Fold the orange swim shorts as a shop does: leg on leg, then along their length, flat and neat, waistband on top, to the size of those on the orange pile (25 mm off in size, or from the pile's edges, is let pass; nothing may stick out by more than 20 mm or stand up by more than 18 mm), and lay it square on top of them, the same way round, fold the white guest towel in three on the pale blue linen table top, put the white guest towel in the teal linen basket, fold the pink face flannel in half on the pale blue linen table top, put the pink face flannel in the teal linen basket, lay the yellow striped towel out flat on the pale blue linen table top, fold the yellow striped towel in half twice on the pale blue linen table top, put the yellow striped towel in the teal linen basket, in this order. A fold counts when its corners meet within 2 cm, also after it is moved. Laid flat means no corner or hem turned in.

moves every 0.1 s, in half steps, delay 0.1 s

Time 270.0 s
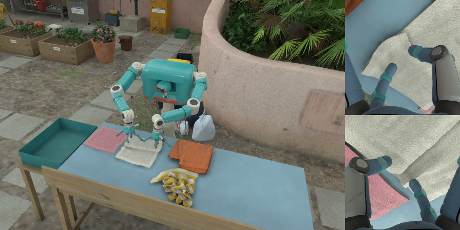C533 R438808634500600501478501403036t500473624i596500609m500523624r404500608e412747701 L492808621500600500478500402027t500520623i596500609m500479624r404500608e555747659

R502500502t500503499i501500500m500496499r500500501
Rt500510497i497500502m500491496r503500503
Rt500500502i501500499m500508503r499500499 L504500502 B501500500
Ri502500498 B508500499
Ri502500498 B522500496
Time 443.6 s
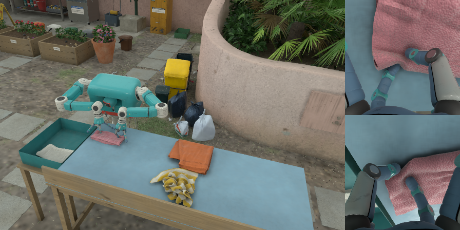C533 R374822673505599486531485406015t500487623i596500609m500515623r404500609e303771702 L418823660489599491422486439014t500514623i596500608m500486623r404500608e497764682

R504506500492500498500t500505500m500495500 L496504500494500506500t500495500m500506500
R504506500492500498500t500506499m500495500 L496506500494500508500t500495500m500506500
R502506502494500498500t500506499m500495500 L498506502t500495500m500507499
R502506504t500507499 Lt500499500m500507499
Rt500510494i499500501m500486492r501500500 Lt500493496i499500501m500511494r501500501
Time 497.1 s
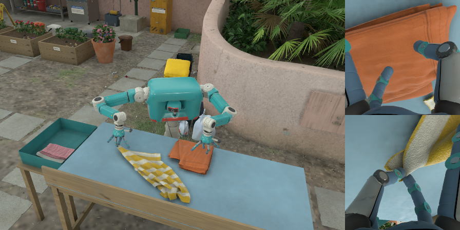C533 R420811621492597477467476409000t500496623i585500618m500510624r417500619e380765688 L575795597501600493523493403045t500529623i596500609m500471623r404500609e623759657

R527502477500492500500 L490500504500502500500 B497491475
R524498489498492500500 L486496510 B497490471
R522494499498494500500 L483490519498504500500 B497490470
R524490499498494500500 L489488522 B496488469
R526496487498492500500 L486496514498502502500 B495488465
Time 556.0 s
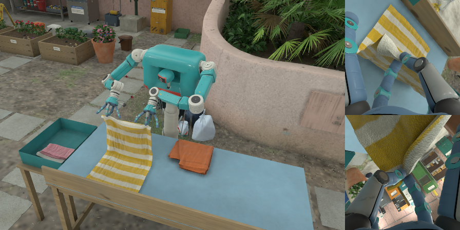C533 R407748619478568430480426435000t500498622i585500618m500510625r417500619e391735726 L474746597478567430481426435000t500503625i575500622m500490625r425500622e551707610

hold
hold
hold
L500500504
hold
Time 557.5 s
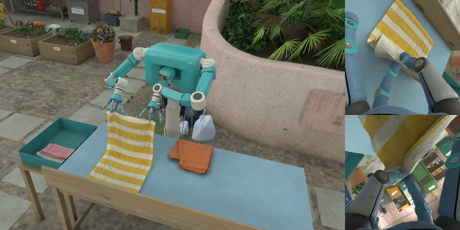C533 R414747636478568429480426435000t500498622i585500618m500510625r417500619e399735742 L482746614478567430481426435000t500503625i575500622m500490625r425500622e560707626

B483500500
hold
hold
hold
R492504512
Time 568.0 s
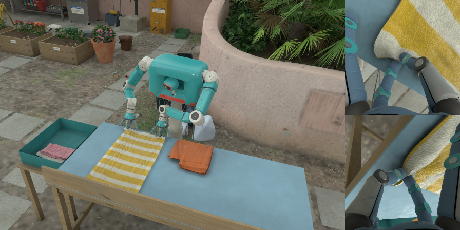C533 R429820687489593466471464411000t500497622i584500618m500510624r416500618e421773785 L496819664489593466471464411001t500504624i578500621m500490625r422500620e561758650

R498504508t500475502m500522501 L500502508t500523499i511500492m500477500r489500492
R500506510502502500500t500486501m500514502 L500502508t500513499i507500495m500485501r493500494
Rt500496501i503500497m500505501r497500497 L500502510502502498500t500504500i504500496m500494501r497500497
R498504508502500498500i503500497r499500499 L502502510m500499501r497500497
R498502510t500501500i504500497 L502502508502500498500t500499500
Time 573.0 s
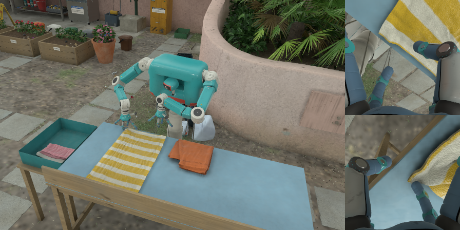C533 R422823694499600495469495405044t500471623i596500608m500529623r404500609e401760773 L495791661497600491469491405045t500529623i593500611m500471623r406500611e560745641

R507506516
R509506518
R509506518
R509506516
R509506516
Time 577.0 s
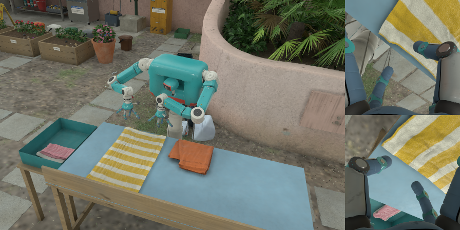C533 R428793686498600492469491405044t500471623i596500608m500529623r404500609e395754761 L495791661497600491469491405045t500529623i593500611m500471623r406500611e560745641

B500500528
R500504502 B499501535
B498502540
R506500500500500502500 B497503545
R512498500 L512500504 B497504554
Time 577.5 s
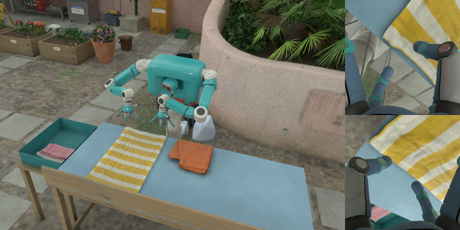C533 R430794679499600491476491403044t500471623i596500608m500529623r404500609e393754749 L499791659498600491477491403045t500529623i593500611m500471623r406500611e568745644

R508498502 B498503565
B498503573
R506504502 L506504506 B497503581
R524498503500498502500 B500505584
L522506495 B499505586
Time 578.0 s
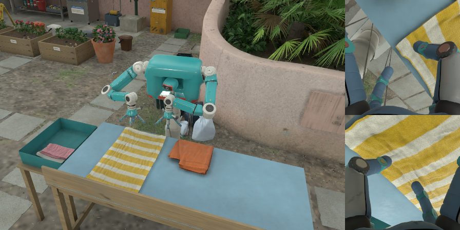C533 R442793664501600491495491401044t500471623i596500608m500529623r404500609e395755722 L513790658501600491495491401045t500529623i593500611m500471623r406500611e589746654

B497505591
B502509590
B505512585
R516504489 B500509581
B498508591
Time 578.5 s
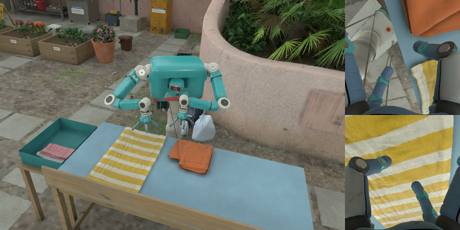C533 R471793642503600492525492403044t500471623i596500608m500529623r404500609e407756685 L541791658502600492524491403045t500529623i593500611m500471623r406500611e611746677

B501512592
L508504504 B504516587
B499512588
B497513601
B499519584
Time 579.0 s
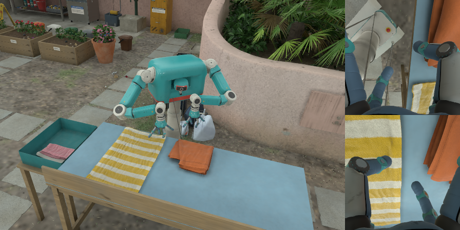C533 R500793631506600492554490416044t500471623i596500608m500529623r404500609e430756649 L561790668506600492553491416045t500529623i593500611m500471623r406500611e626745707

L520510485 B500522582
L508504498 B503526574
B502532548
B500533549
B498532558
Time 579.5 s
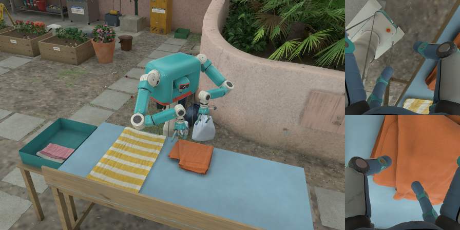C533 R534793627507600494577491437044t500471623i596500608m500529623r404500609e464756621 L581790681508600495577491436045t500529623i593500611m500471623r406500611e630745738

B498534560
B498537554
B498539550
B497540544
B497541535
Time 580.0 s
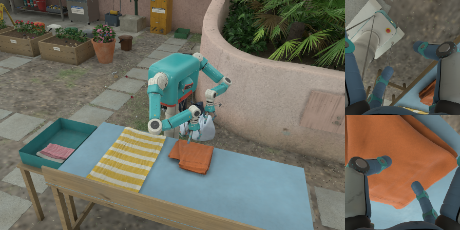C533 R559793629508600496589491456044t500471623i596500608m500529623r404500609e492756609 L593791692508600497589491455045t500529623i593500611m500471623r406500611e627745760

B497543530
B497545527
R502502504 B496546518
L500502500 B496547511
B495547510
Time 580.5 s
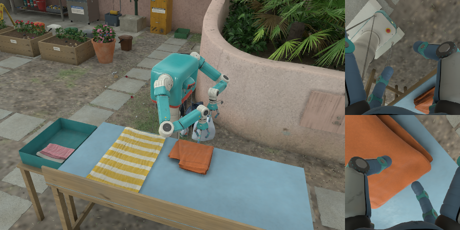C533 R572793632508600497594492466044t500471623i596500608m500529623r404500609e507756605 L598791699508600498593491465045t500529623i593500611m500471623r406500611e624745770

B493547504
R500502504500502500500 B484548503
B468546514
B454543525
B446542525
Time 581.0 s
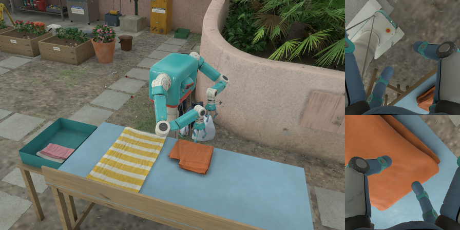C533 R564794634508600497592492463044t500471623i596500608m500529623r404500609e499756608 L592791699508600498593492463045t500529623i593500611m500471623r406500611e620745770

B442541525
B444540525
B452540525
B465539525
hold
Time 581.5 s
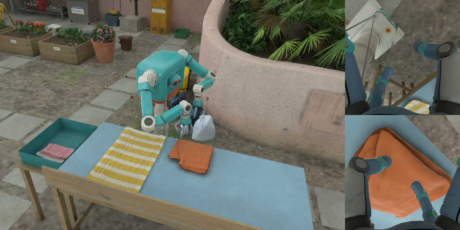C533 R540793646509600497592491463044t500471623i596500608m500529623r404500609e476756620 L568790712509600497592491463045t500529623i593500611m500471623r406500611e597745781

L508506500500500502500 B491539522
B494539502
R496502502 B494538481
L488496500 B494537476
B494536474
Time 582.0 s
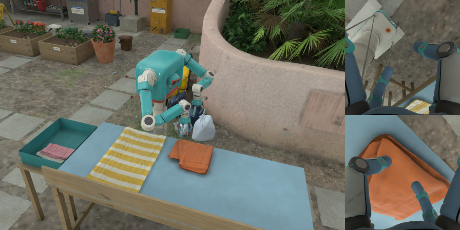C533 R539793648508600497593492464044t500471623i596500608m500529623r404500609e474756622 L567791714508600497593492464045t500529623i593500611m500471623r406500611e594745784

B495535463
B496535453
R498502502 L498502500 B495533445
B494531443
R500500504 B494528444
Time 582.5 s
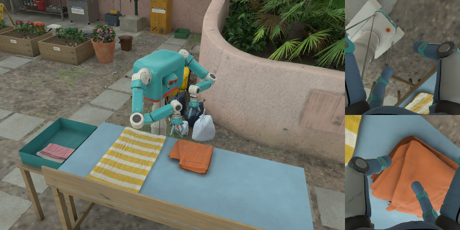C533 R522793644508600496586491450044t500471623i596500608m500529623r404500609e455756628 L560791705508600496586491450045t500529623i593500611m500471623r406500611e598745770

B495526440
R502502502 B495524432
B495522426
B496519426
B497518415
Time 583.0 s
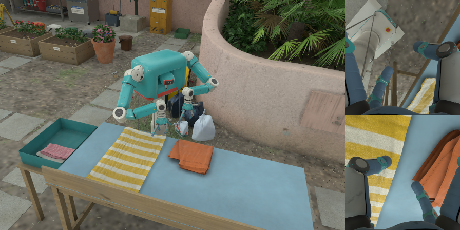C533 R497793642507600494572491432044t500471623i596500608m500529623r404500609e426756642 L547791693506600495572492432045t500529623i593500611m500471623r406500611e599745748

R487498516 L488496514 B496515409
R487494520 L485494520498502498500 B496509428
B498505428
B499503416
B500503405
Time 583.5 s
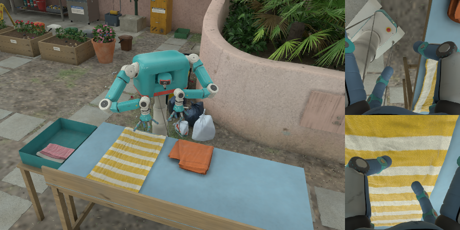C533 R467792649505600492550491414044t500471623i596500608m500529623r404500609e397756670 L530790683505600493549491413045t500529623i593500611m500471623r406500611e594745720

B501504398
L489496520 B500502389
B501500390
R496506498 B506502398
B505503415
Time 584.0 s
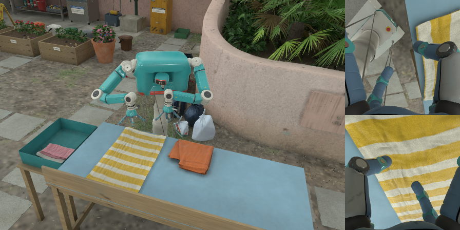C533 R436792664502600491523491403044t500471623i596500608m500529623r404500609e373755705 L506790678502600491523491403045t500529623i593500611m500471623r406500611e577745694

R504502498 B503504424
B502504429
R517488529 B500501436
B499497444
L500506498 B499496452
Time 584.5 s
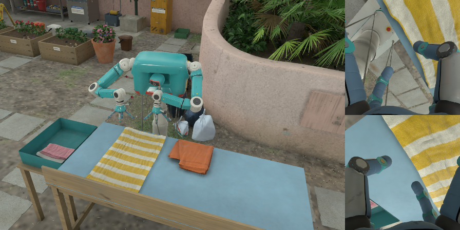C533 R416792679501600491498491400044t500471623i596500608m500529623r404500609e365755735 L487790675500600491498491400045t500529623i593500611m500471623r406500611e561745674

B501495460
B501494466
R508500504 B501493473
B501492480
hold
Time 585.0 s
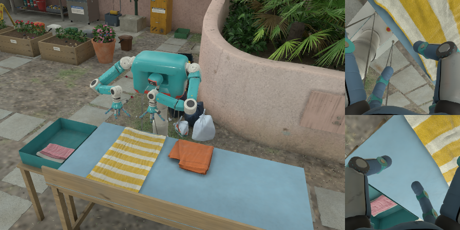C533 R408793688500600491486491401044t500471623i596500608m500529623r404500609e364755751 L478791676499600492486492401045t500529623i593500611m500471623r406500611e551746666

R508500504 L506502506
hold
hold
hold
hold
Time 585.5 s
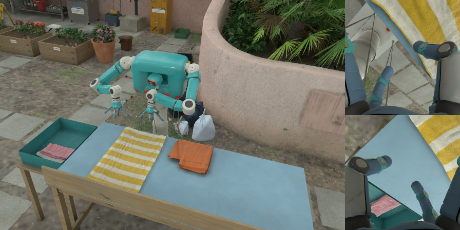C533 R406793689499600491484491402044t500471623i596500608m500529623r404500609e365755753 L477791676499600492484492402045t500529623i593500611m500471623r406500611e550746665

R510500506496502500500 L512504502498500500500 B500500500
R518504507494502500500 L518508501494502502500
R526510509494502502500 L524512501492504502500
R532514513492502504500 L528516501490504502500
R534516515490504504500 L532520499488504502500
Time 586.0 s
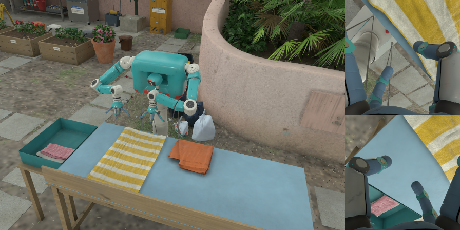C533 R409793689499599487483487402044t500471623i596500608m500529623r404500609e366757754 L479792675497599489483488402045t500529623i593500611m500471623r406500611e553746664

R538518513488504504500 L536524497486504502500
R540522513486504504500 L538526497484504503500
R540524515486506506500 L536528499484504503500
R538526515486506506500 L534528499484506503500
R536526513486504504500 L532530499484506503500
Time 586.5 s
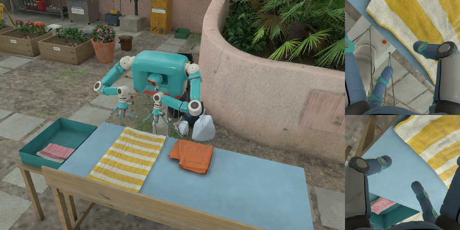C533 R418798692495597476479475405044t500471623i596500608m500529623r404500609e371764756 L488797673494597477480476405045t500529623i593500611m500471623r406500611e562747665

R532528511486504504500 L530530499486506502500
R530528511486504506500 L528530499486506502500
R528530509486504506500 L526532499484504503500
R526530509486504504500 L524532501484504503500
R522530509486504504500 L522532501484506503500
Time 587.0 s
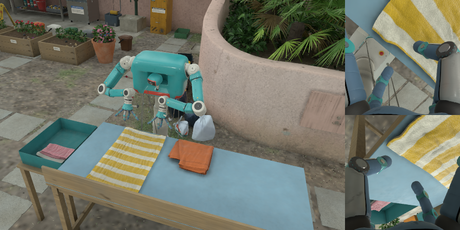C533 R425804694490592463476462411044t500471623i596500608m500529623r404500609e377770761 L495804672489593464477462410045t500529623i593500611m500471623r406500611e570750667

R520530507486504506500 L518532501484506503500
R518532505 L516534501490504500500
R516534503496500502500 L516534501
R516532503 L514534502
R514532506 L512534502
